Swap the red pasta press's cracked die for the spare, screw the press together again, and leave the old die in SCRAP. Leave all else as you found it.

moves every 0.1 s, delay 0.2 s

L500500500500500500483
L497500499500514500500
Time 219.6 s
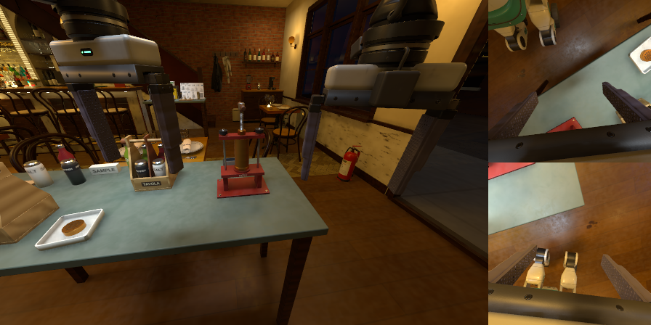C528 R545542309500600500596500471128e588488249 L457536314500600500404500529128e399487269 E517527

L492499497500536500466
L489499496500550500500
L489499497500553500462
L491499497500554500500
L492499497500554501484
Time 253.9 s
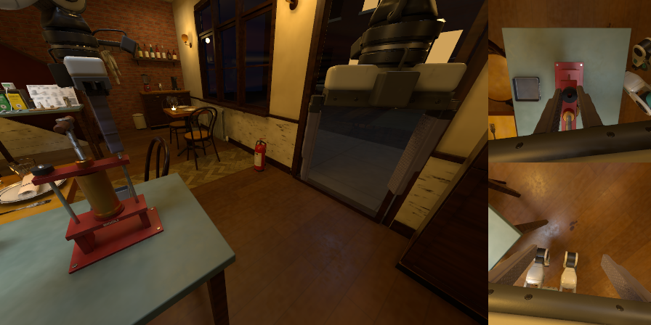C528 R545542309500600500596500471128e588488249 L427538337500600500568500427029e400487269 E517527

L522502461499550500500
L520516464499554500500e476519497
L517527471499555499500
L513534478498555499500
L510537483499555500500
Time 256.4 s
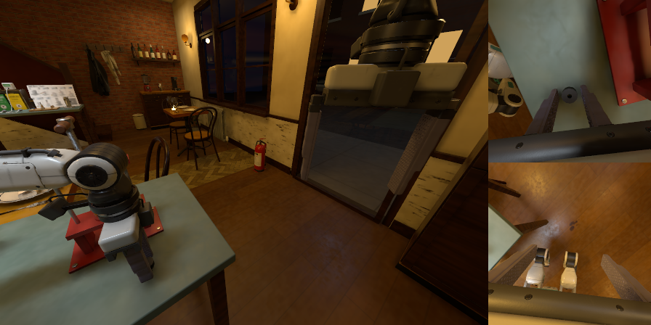C528 R545542309500600500596500471128e588488249 L445600307500600500454500589044e376526277 E517527

hold
L500487500500501500500
L498473499500504500500
L493462497500513500500
L486455493500523500500
L480452488500531500500
L477454485500535500500
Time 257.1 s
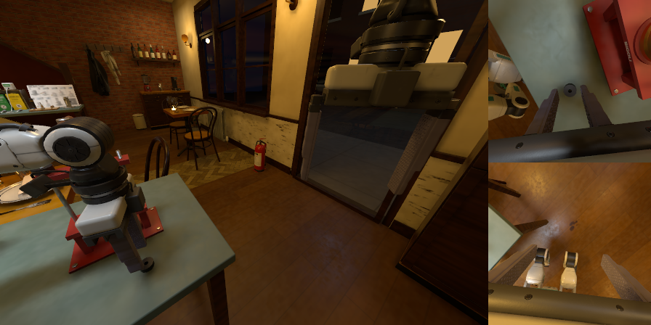C528 R545542309500600500596500471128e588488249 L442587306500600500467500594044e375525274 E517527

L482467488499528501500
L488480493499519501500
L490485495499515501500
L491485495500513501500
L492485495500513501500
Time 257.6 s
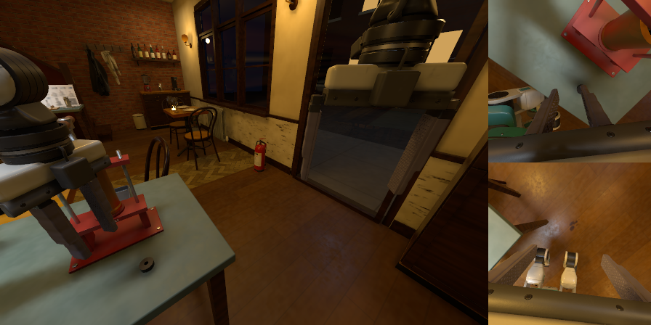C528 R545542309500600500596500471128e588488249 L433568300501600500516500599044e371530269 E517527

L492485495500513500500e499495494
L490483496500515500500e498488487
L487481497500517500500e498483481
L486479497500519500500e499479477
L486479497500519500500e501477476
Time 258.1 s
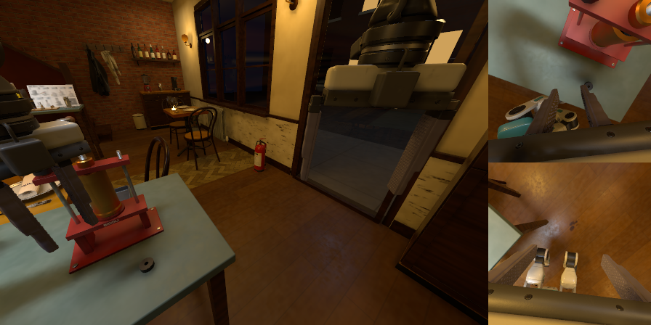C528 R545542309500600500596500471128e588488249 L428559298500600500543500590044e370528265 E517527

L484476499500521500503e503475474
L476468505500529500500e508467470
L469462514500533501500e513461472
L467466526501530501500e516465488
L469475537501523500500e518470502
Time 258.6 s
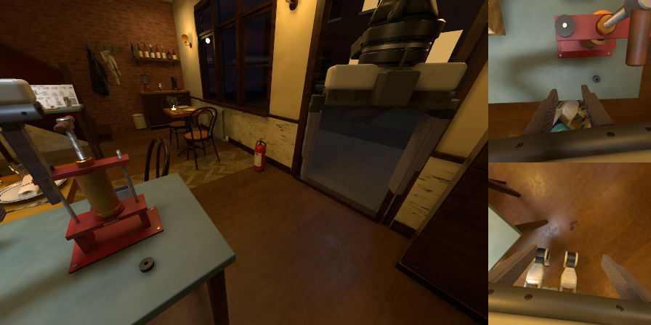C528 R545542309500600500596500471128e588488249 L417544299501600500578500562047e372514251 E517527

L473486543500512500500e522469509
L479495541500504501500e523472512
L487504528e513486510
L494509515
L498507506
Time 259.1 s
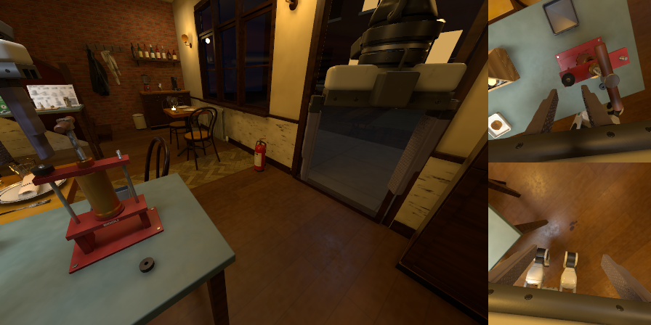C528 R545542309500600500596500471128e588488249 L403534318501600499592500539047e382496251 E517527

L500503502
hold
hold
hold
L500509500501514500497
L501518500501528500500
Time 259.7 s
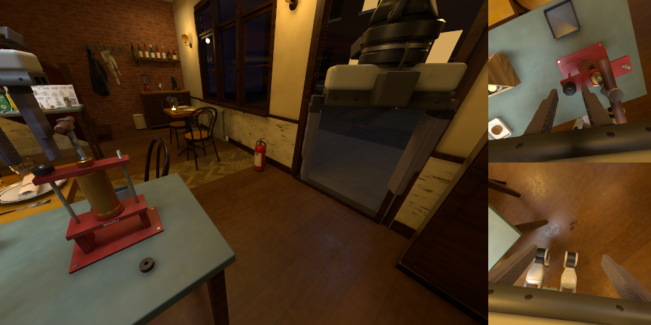C528 R545542309500600500596500471128e588488249 L402537320500600500592500539047e383496253 E517527

L500518501500532500500
L500512500499530500460e493512505
L500505500500518500460
L501502500500506500490
L501502500500501500490
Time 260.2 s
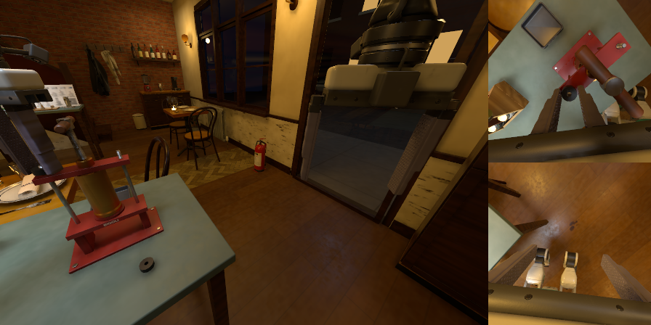C528 R545542309500600500596500471128e588488249 L402543320500600500600500495029e378503254 E517527

L501502500499500499490
hold
L501502500500500500500
hold
hold
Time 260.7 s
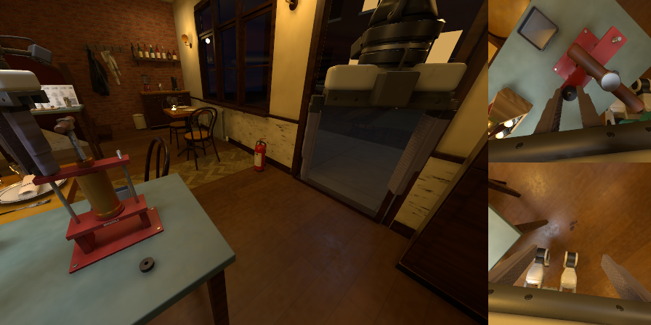C527 R545542309500600500596500471128e588488249 L402543320500600500599500490028e378504255 E517527

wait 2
L501502500499475499500
L501502500499450499500e508486492
L501502500500440500500
L501502500500439500500e513481490
L500502500500440500500
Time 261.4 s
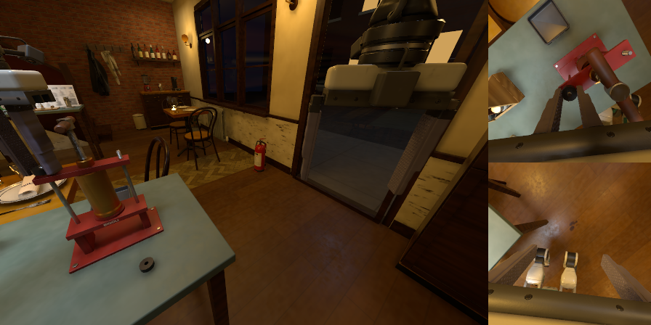C527 R545542309500600500596500471128e588488249 L402543320500600500597500525028e379501253 E517527

L500502500500440500500e516479491
L500502500500440500500e511486494
L500502500500440500500e503496498
L500502499500440500500e499501500
L500502499500440500500e501499499
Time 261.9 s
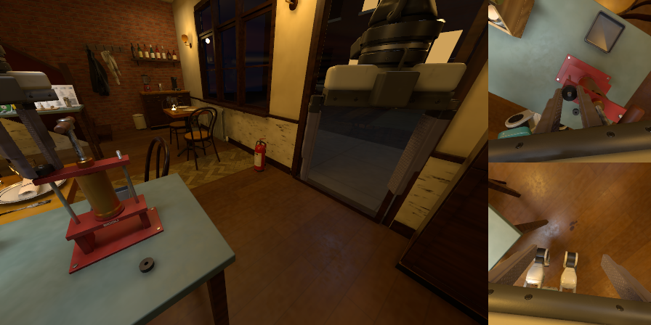C528 R545542309500600500596500471128e588488249 L402543320500600500520500598028e386492249 E517527

L500502499499440500500e502498498
L500502498499440500500e501499499
L500502498499440500500e499501499
L500502498499440500500e498502500
L500502498499440500500e498502500
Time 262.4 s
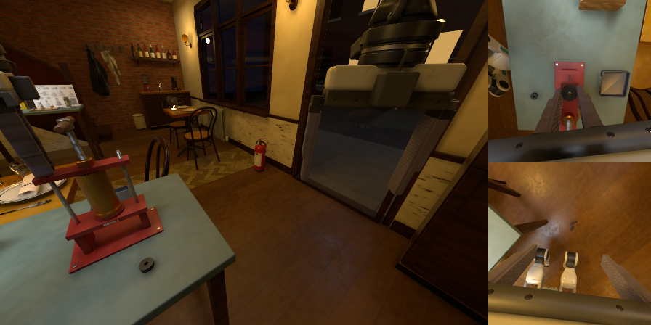C528 R545543309500600500596500471128e588488249 L402543321500600501421499561028e387491248 E517527

L501502497499440500500e498502500
L501502497499440499500e499502499
L501502497499440499500e502498498
L502502498499440500500e502498498
L502502498499440499500e499501500
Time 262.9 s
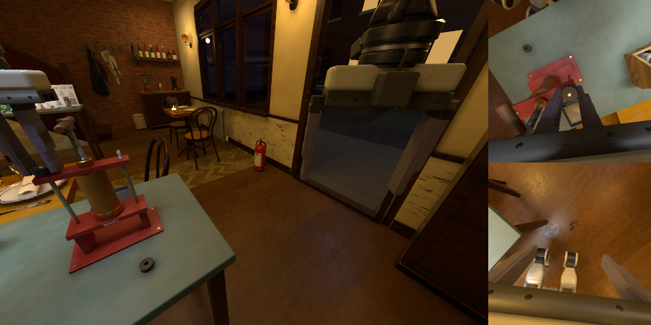C528 R545542309500600500596500471128e588488249 L402543321500600501410500456028e387491248 E517527

L502502498500440499500e498502500
L502502498499440499500e498502500
L502502498500440499500e498502500
L503502499500440499500e501499499
L502502499500441499500e502498499
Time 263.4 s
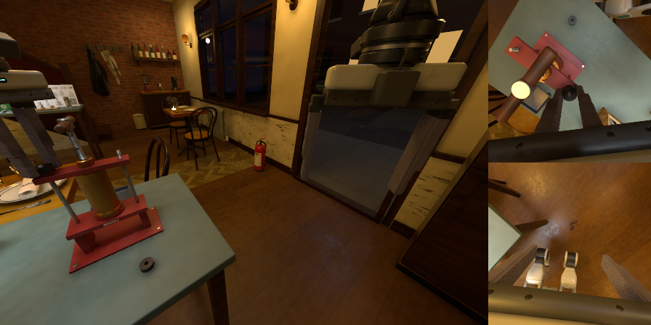C528 R545542309500600500596500471128e588488249 L401543321499600500501500400028e387491248 E517527

L502502499500445499510
L502502500500465499500
L502502500500486499500
hold
L500500500500499500500
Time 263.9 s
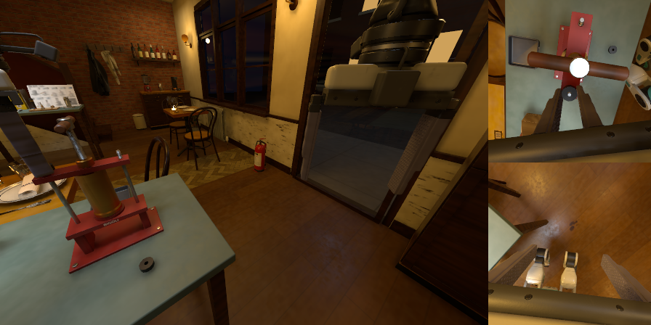C527 R545542309500600500596500471128e588488249 L401543320499600500582501443028e390488247 E517527

hold
hold
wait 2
L500500500500524500500
L500500500500549500500
L500501500500557500500
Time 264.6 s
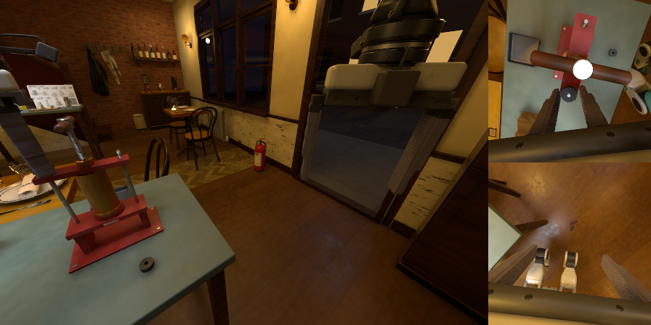C528 R545542309500600500596500471128e588488249 L402543320500600500584500445038e390488247 E517527

L500501500500557500500
L500500500500557500500e490513507
L500500500500557500500e498503502
L500500500500557500500e499501501
L500500500500557500500e499501501
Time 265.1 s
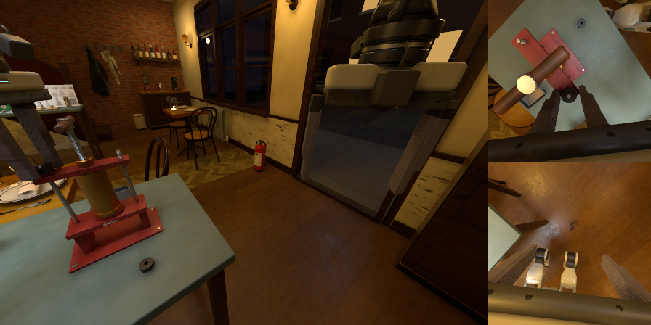C528 R545542309500600500596500471128e588488249 L402543320500600500497500400038e381498251 E517527

L500501500500557500500e501499501
L500500500500557500500e502497500
L500500500500557500500e500500501
L500500500500557500500e500501501
L500501500500557500500e501500501
